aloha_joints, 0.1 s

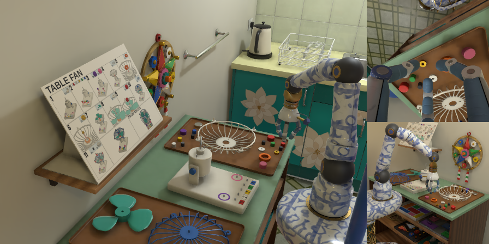R joints 67 9 26 117 -5 54 -79, 330 -251 122, 0 0 -100, 76 65 0, 32, tips 0 -24 146, 20 12 146, -20 12 146. Torso joints 446. Base. Camera -107 1280 1007, 47 -74 -47, -84 -54 2
[1.165, 0.165, 0.451, 2.049, -0.086, 0.945, -1.375, 0.22, 0.000, -0.024, 0.146, 0.020, 0.012, 0.146, -0.020, 0.012, 0.146, 0.446, 0.000, 0.000, 0.000]

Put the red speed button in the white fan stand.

[1.165, 0.165, 0.451, 2.049, -0.086, 0.945, -1.377, 0.23, 0.000, -0.025, 0.147, 0.021, 0.012, 0.146, -0.021, 0.012, 0.146, 0.446, 0.000, -0.045, 0.043]
